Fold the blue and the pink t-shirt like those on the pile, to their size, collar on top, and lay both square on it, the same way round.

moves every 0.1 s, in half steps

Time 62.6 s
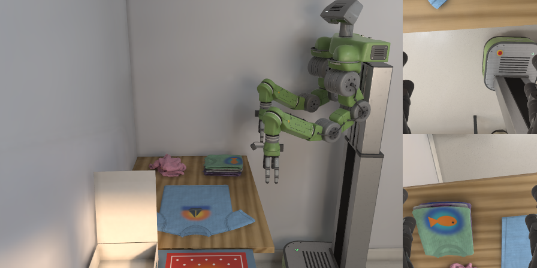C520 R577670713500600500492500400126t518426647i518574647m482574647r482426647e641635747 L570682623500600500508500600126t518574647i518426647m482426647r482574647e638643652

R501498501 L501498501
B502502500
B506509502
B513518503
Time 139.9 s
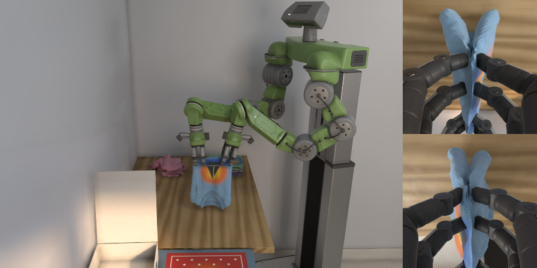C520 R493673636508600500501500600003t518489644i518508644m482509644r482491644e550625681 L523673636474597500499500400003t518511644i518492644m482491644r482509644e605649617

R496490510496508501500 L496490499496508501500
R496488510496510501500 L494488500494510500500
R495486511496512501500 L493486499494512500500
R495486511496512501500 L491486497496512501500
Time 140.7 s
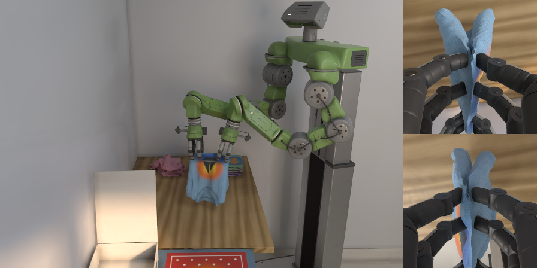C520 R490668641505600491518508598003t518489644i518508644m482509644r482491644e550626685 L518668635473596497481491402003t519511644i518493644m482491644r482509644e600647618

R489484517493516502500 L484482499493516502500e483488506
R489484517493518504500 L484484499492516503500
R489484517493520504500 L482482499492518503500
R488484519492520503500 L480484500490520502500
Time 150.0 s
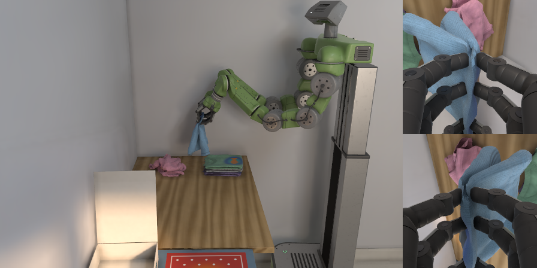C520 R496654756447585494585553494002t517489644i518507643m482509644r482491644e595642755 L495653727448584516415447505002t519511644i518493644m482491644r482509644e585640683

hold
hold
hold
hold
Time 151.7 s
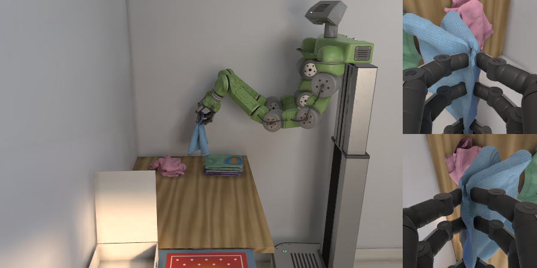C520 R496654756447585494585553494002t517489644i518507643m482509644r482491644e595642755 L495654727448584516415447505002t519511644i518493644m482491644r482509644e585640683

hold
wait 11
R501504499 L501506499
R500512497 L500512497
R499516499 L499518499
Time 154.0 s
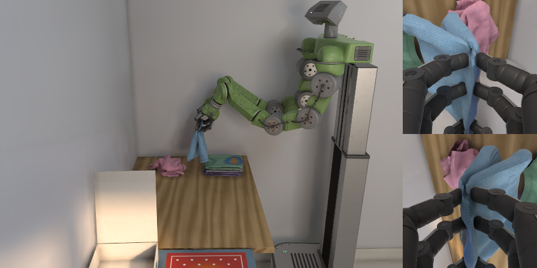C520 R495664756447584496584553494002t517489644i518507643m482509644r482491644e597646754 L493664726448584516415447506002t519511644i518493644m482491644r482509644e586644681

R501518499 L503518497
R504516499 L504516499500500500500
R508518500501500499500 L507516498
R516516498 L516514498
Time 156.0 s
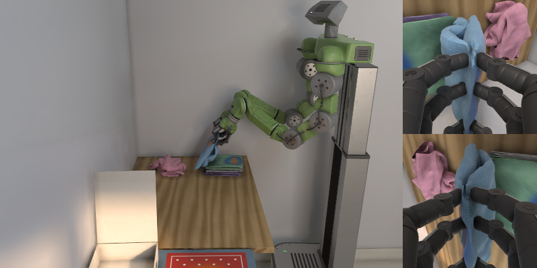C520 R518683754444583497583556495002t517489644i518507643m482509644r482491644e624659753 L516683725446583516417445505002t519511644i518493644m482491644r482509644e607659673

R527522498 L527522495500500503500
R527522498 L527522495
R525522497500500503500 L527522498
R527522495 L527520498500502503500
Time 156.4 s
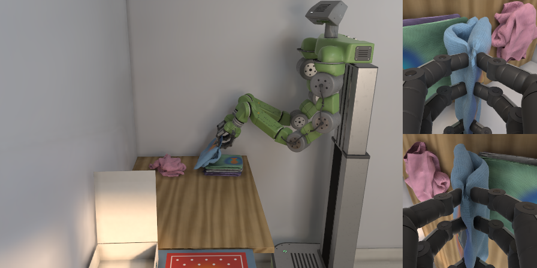C520 R523687754443582496582557495002t517489644i518507643m482509644r482491644e631661753 L521687724445582515417444505002t519511644i518493644m482491644r482509644e612661670

R525522497 L525522497
R525522497 L525522497
R525522497500502503500 L525522497
R524520498 L525522497500500503500
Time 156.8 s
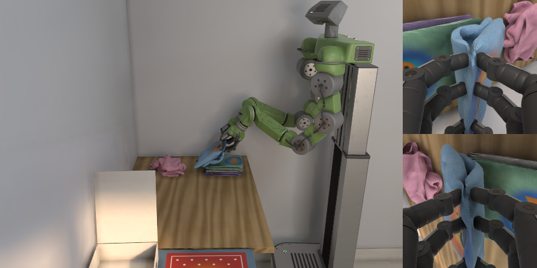C520 R528692754442581497581558495002t517489644i518507643m482509644r482491644e638662752 L526692724444582516418443505002t519511644i518493644m482491644r482509644e617663667

R524522498 L524520498
R524520498500500503500 L524520498
R525522497 L523522497
R523520497 L523522497500500503500
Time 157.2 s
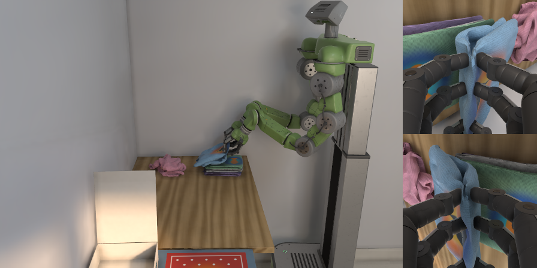C520 R533697753441581497581559495002t517489644i518507643m482509644r482491644e644663752 L531697724443581516419442505002t519511644i518493644m482491644r482509644e621665664

R521520498 L523520497
R521520498500500503500 L521518498
R521518498 L521518498t499478488
R521518498 L521518498501500501500
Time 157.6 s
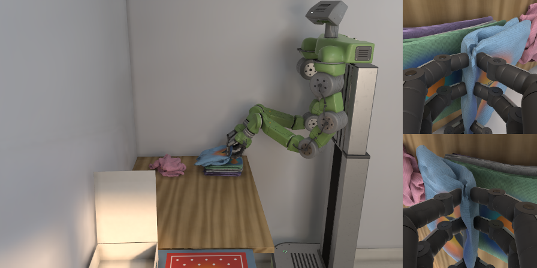C520 R537701753440580497580560495002t517489644i518506643m482509644r482491644e650664752 L535701724442580516419441505002t519511644i518493644m482491644r482509644e625666661

R521518498 L521518498500500503500
R520518497 L521518498
R518516498500500503500 L520516497
R518514498 L518514498501502501500
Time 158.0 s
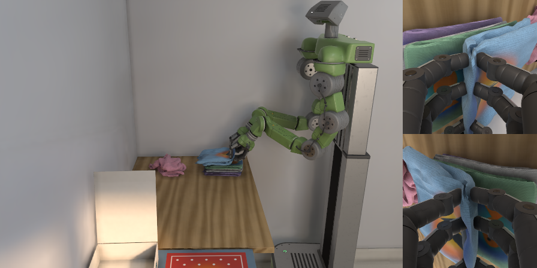C520 R541705753440580497580560495002t517489644i518506643m482509644r482491644e654664751 L539705723441579516420440505002t519511644i518493644m482491644r482509644e628667659

R518514498 L518514498
R518514498 L518514498
R518514498 L518514498
R517512497500502503500 L516512498500500503500
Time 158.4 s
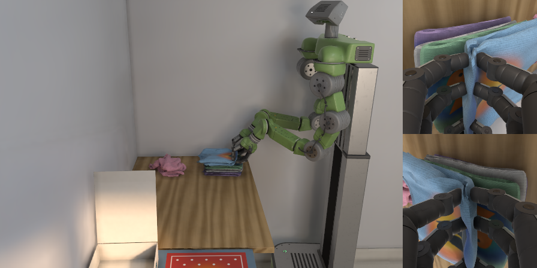C520 R544708753439579497580560495002t517489644i518506643m482509644r482491644e658663751 L542708723441579516420440505002t519511644i518493644m482491644r482509644e630668656

R516510498 L516512498
R516510498 L516510498
R514510500 L514510497
R513510498 L513510498
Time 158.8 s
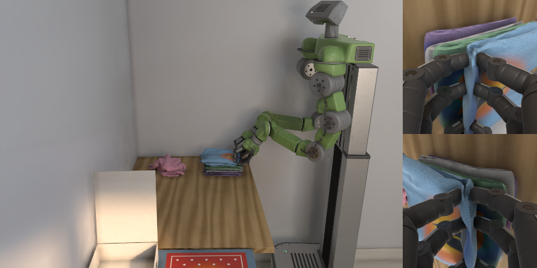C520 R547710753439579497579561495002t517489644i518506643m482509644r482491644e662663751 L545710723440578516421439505002t519511644i518493644m482491644r482509644e632668654

R513508498e511508500 L513508498e503498497
Re507506501 Le503504497
L504502499
hold
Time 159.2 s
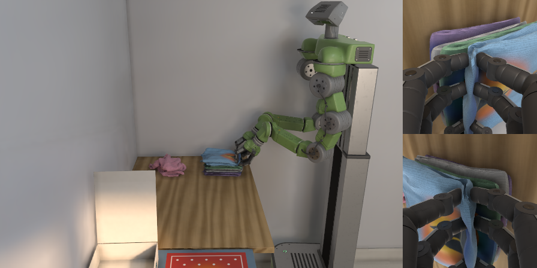C520 R548711752439579497579561495002t517489644i518506643m482509644r482491644e663664751 L546711723440578516421439505003t519511644i518493644m482491644r482509644e633669654

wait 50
Rt502520490i500475485m500471483r500528484 Lt499481490i500527484m500528483r500471483
Rt502517492i500479488m500476487r500523488 Lt499484492i500523487m500524487r500476487
R503500500500498500500t501512495i500485493m500482492r500517492 L501498501t499488495i500516492m500517492r500482492
Rt501502500i500499500m500497499r500503499 Lt499498500i500501499m500503499r500497499
R501498501t501494502i500510503m500507502r500492502 L503498500t500506502i500490503m500492502r500507502
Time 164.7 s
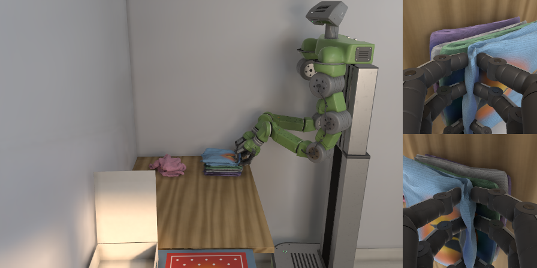C520 R548711752439579497579561496005t518487646i518508644m482510645r482490645e663663751 L546711723440578516421439505005t518512645i518491644m482490645r482510645e632669654

Ri500511503m500508502r500491503 L503498500t500506502i500489503m500491502r500508502
R503496500t500491501i500514502m500512502r500488502 L503496500t500510502i500486503m500487502r500512502
Rt500497500i500511502m500506501r500495501 L503496500499498499500t500504501m500494501r500506501
R503498500t500495500i500515501m500509500r500494500 L504498501t500505500i500484502m500494500r500506500
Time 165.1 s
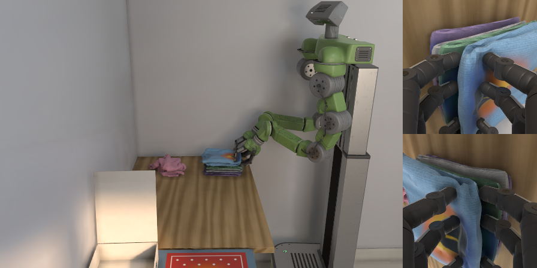C520 R548710753439579497579561496022t518480647i518518646m482519647r482480647e664663751 L547710723440579515421439505022t519521647i518483646m482480647r482520647e632668654

R504498501499500499500t500499500m500506500r500498500 L504498501t500501500m500499500r500502500
R506498500t500495500i500516501m500506500r500495500e501506499 L503498500t500505500i500484501m500495500r500505500e501498499
R506498500t500498500i500512501m500501500r500498500e501504499 L504498499t500502500i500487501m500498500r500502500e501500499
R504496499t500495500i500514501m500503500r500495500 L504496499501500499500t500505500i500485501m500495500r500505500
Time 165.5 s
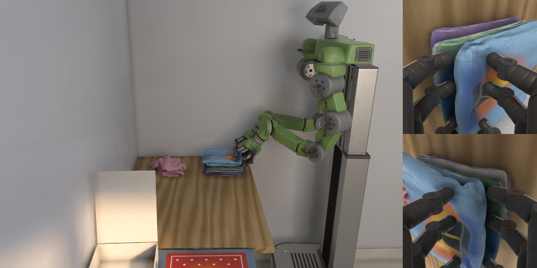C520 R549709753439579496579561495035t519476647i518527646m482525647r482476647e664664751 L547709723441579515421439505034t519524647i518474646m482476647r482524647e632668654

R507496498500500497500t500497500m500502500r500497500 L506496500500500497500t500502500i500488501m500498500r500502500
R510496498t500496500i500511501m500503500r500496500 L508496500500500497500t500503500i500488501m500496500r500504500
R513496498499500496500 L513494498500500497500t500502500i500494501
R516492498499500496500i500496501m500502500 L516490498501500496500i500504500r500503500
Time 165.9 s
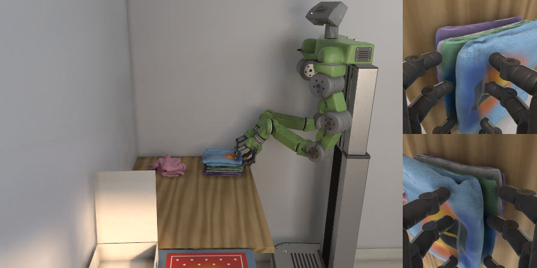C520 R551709753441581496581559495050t519472647i518538647m482528647r482472647e665663751 L549708723442580515419441505049t519528647i518463647m482472647r482527647e632668654

R518490498500500494500t500498500i500493500r500498500 L518492498500500494500t500502500i500507500m500498500
R520490497t500499500i500492500 L520490497i500507500
R518490498501500496500t500499500m500502500r500498500 L518488498501500496500t500502500m500498500r500502500
R516488498500500494500t500499500i500498500 L516488498500500494500
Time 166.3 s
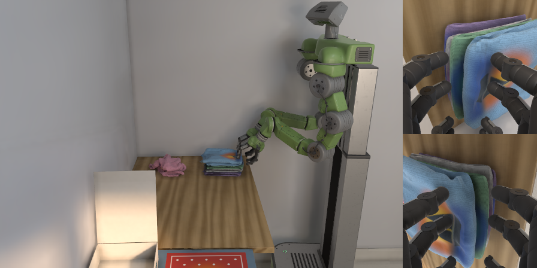C520 R555707752444583496583556495044t519471647i518530647m482529647r482471647e667662751 L553706723445582516417444505044t519530647i518470647m482471647r482529647e633667653

R513486498500500494500m500501500 L513490498r500501500
R510486498498500493500 L510486498498500493500
R507484498500500492500 L507482498500500492500
R504480501500500492500 L504480499501500490500
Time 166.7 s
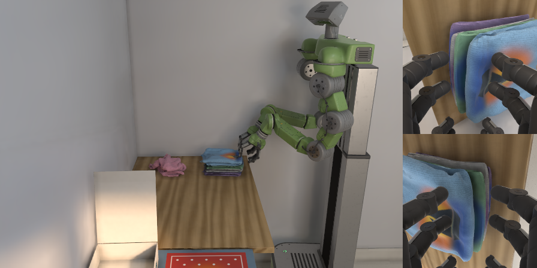C520 R557704752448585496585552495044t519470647i518530647m482530647r482470647e666661751 L555704723449585515415448505044t519530647i518470647m482470647r482530647e633667653

R504480501498500490500 L503478497498500490500
R504476501498500490500 L504476496498500490500
R504474501501500490500 L504474496498500490500
R503474503501500490500 L504474496500500492500
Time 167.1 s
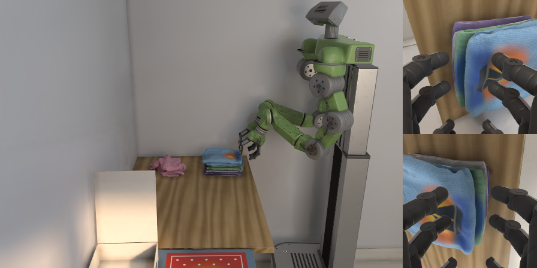C520 R558699753454589496589546495044t519470647i518530647m482530647r482470647e662661751 L556699722455588515411454506044t519530647i518470647m482470647r482530647e631665656

R503472503500500492500 L503470497500500492500
R503470503500500492500 L501470496500500492500
R503470503500500492500 L501470496500500492500
R501472501500500492500e475500500 L501472496500500492500
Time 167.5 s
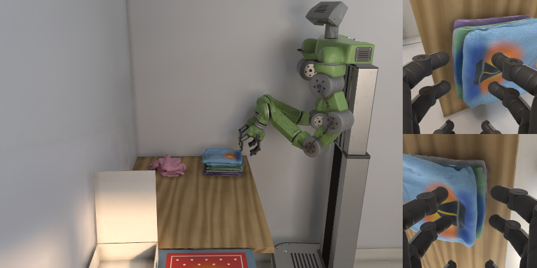C520 R558693753459591496591540495044t519470647i518530647m482530647r482470647e657660751 L556693721461591515409460506044t519530647i518470647m482470647r482530647e629663658

R501472501498500493500e475500500 L501474496498500493500
R501482501e483498500 L500482497499500496500e489496511
Re493498499 Le493502507
R501500499
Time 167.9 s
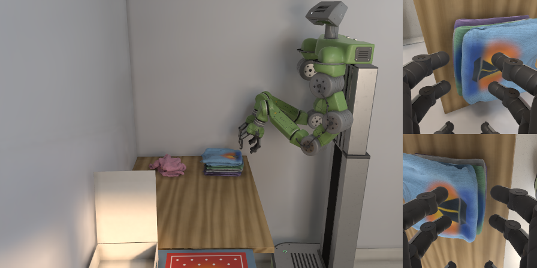C520 R558690754462592495592538494044t519470647i518530647m482530647r482470647e654660751 L556690721463592514408462506044t519530647i518470647m482470647r482530647e627662660

hold
R500498500t500499500i500501500m500501500 L501500499t500499500m500501500r500499500
R494498500499504499500 L496500496
R489496497496510496500t500498500i500502500m500502500r500498500 L487500493500500497500
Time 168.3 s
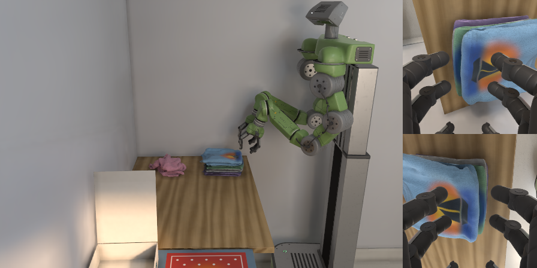C520 R557690754462592495592537492046t519469647i518530647m482531647r482470647e653660751 L555690720463592514408462506043t519529647i518470647m482471647r482529647e627662660

R483496497494514494500m500502500 L481500490
R482498499494514494500t500498500i500502500m500502500r500497500 L480498492500500497500
R479498499494514494500t500497500i500503500m500503500r500497500 L479498490499500496500
R479496499494516494500t500498500 L477498489499500496500
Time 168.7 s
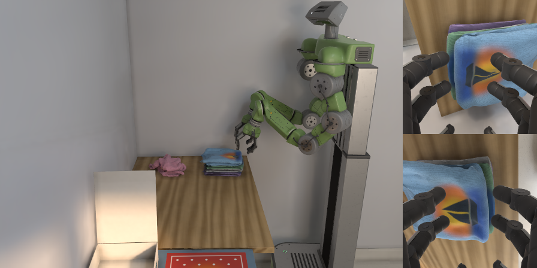C520 R553690754466594495593533481050t519467647i518533647m482533647r482467647e647660752 L551690719466593514406465506043t519529647i518470647m482471647r482529647e624662662

R477494497493518493500t500496500i500505500m500504500r500496500 L473498488499498496500
R475494498491520492500t500498500i500502500m500502500r500498500 L473500488
R475496498491522492500t500495500i500506500m500506500r500494500 L472498489499500496500
R473496499491524492500t500498500i500502500m500502500r500497500 L472500486499500496500
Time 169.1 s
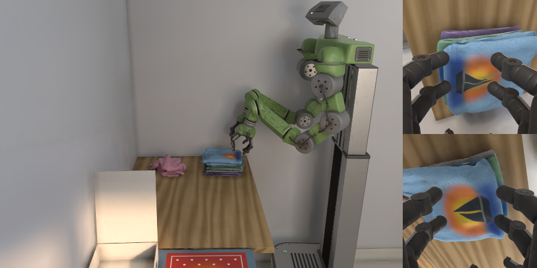C520 R548689753470595494590526466059t519463647i518537647m482537647r482463647e638660752 L545690716469594513405469506043t519529647i518470647m482471647r482529647e620661664

R470496499490524490500t500494500i500507500m500507500r500493500 L469498486499500496500
R470496499490524490500t500498500i500502500m500502500r500498500 L469500486499500496500
R470496499490526490500t500493500i500507500m500507500r500493500 L467500488500500494500
R469496500490528490500t500498500i500502500m500502500r500498500 L466500486498500493500
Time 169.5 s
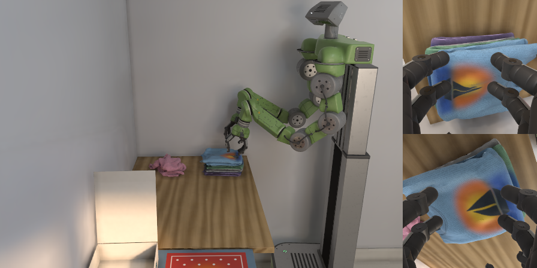C520 R541689753476597492584516448069t519458647i518542647m482542647r482458647e628659753 L538690714473596512404472506043t519529647i518470647m482471647r482529647e615659666

R469496500489528489500t500493500i500507500m500507500r500493500 L466500486497500494500
R469496500487528490500t500498500i500503500m500503500r500497500 L464500488499498496500
R467496502487530490500t500493500i500508500m500508500r500492500 L464500488500498494500
R467496502489532489500t500498500i500503500m500503500r500497500 L466498489498500493500
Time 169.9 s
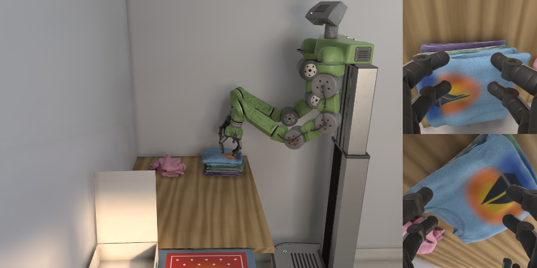C520 R534688754482598487571504430080t519452647i518548647m482548647r482452647e618657754 L530691711478597511403477506043t519529647i518470647m482471647r482529647e608657668

R466496500489532489500t500493500i500507500m500508500r500493500 L466500489497500494500
R467498502487532487500t500497500i500503500m500503500r500497500 L466502489497500494500t500501500m500499500r500501500
R467498502487532487500t500492500i500508500m500508500r500492500 L466502489498500493500
R469498503489532489500t500498500i500502500m500502500r500498500 L467500491498500493500
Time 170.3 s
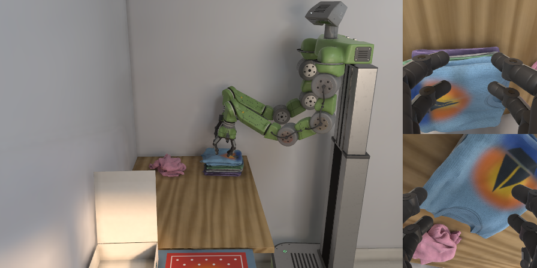C520 R527688754488598482553491416092t519446647i518554647m482554647r482446647e608654756 L522692709483598509402483506044t519530647i518470647m482470647r482530647e600653670

R470496502487532490500t500494499i500506499m500506499r500494499 L467500493500498494500
R470496502486532489500t500499499i500502499m500501499r500499499 L469502495499498496500
R470498502486532489500t500493500i500507500m500507500r500493500 L469504495497500494500
R472498503489530489500t500499500i500501500m500501500r500499500 L469504495498500493500
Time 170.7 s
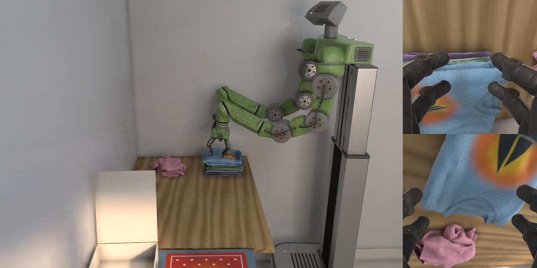C520 R520688754491596475531479407102t519441646i518559647m482559647r482441647e599652758 L515692708488599508401487506044t519530647i518470647m482470647r482530647e593650672

R473498502489530489500t500494500i500506500m500506500r500494500 L467508496498500493500
R473500502489530489500t500499500i500501500m500501500r500499500 L467514496497500492500
R473508502491528489500t500493500i500507500m500507500r500493500 L470522496498500490500
R473516505494524489500t500499500i500501500m500501500r500499500 L472528498498500490500
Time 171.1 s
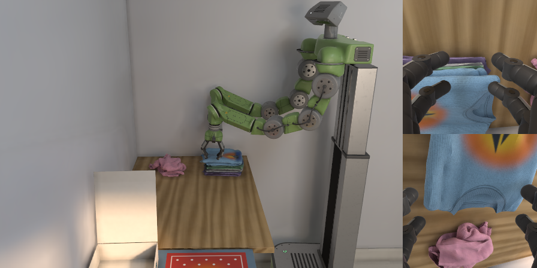C520 R514689755494595470509471405112t519436647i518564647m482563647r482437647e592650760 L509696708495600506400495506044t519530647i518470647m482470647r482530647e584645674

R475528506497520489500t500495500i500506500m500506500r500494500 L477532497497500492500
R477534506498520490500t500499500i500501500m500501500r500499500 L484532499498500493500
R486536503500516492500t500493500i500507500m500507500r500493500 L493530499500500494500
R494532503500514494500t500492500i500508500m500508500r500492500 L499524499
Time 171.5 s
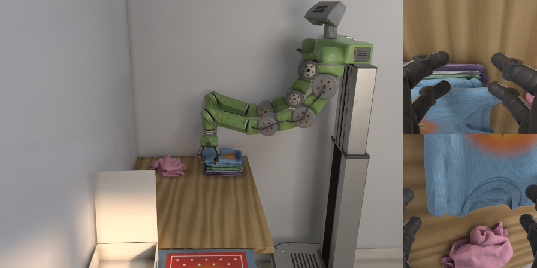C520 R510697756498595469495469405122t519431647i518569647m482569647r482432647e587649762 L505703708501600505400501506044t519530647i518470647m482470647r482530647e577642676

R500526500500508497500 L503522497
R504522499 L504520499
R504520499 L503520500
R503520500 L501520499
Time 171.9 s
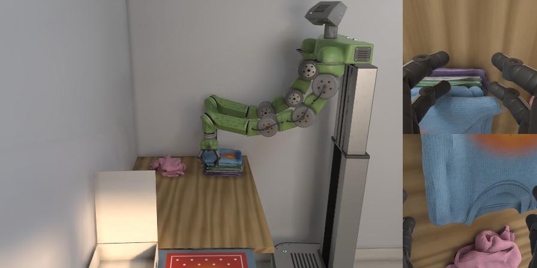C520 R510702756498595469492469405126t519426646i518574647m482574647r482426647e587650762 L505708708500600505400500506044t519530647i518470647m482470647r482530647e577643676

R500516500 L501518499
R501516499 L501516499
R501514499 L504514499
R504512499 L504512499
